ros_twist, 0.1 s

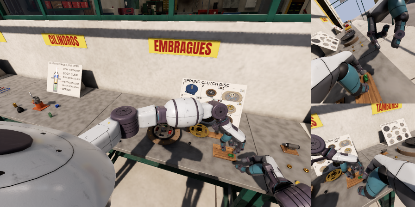R 549 -451 126, 47 52 -71, 74 -67 0, 15, tips 21 33 153, 23 83 155, 9 54 93. L 676 -439 55, -8 1 -100, 9 100 0, 18, tips 21 -31 153, 23 -85 154, 9 -54 93. Base. Camera 113 -175 704, 80 20 -57, 23 -97 -2

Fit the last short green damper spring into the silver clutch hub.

right_twist: {linear: {x: 0.000, y: 0.000, z: 0.000}, angular: {x: 0.00, y: 0.00, z: 0.00}}
right_gripper: {position: 0.015}
right_thumb: {thumb_x: 0.000, thumb_y: 0.000, thumb_z: 0.000}
right_index: {index_x: 0.000, index_y: 0.000, index_z: 0.000}
right_middle: {middle_x: 0.000, middle_y: 0.000, middle_z: 0.000}
left_twist: {linear: {x: 0.008, y: -0.051, z: -0.040}, angular: {x: 0.00, y: 0.00, z: 0.00}}
left_gripper: {position: 0.018}
left_thumb: {thumb_x: 0.000, thumb_y: 0.000, thumb_z: 0.000}
left_index: {index_x: 0.000, index_y: 0.000, index_z: 0.000}
left_middle: {middle_x: 0.000, middle_y: 0.000, middle_z: 0.000}
cmd_vel: {linear: {x: 0.000, y: 0.000}, angular: {z: 0.00}}
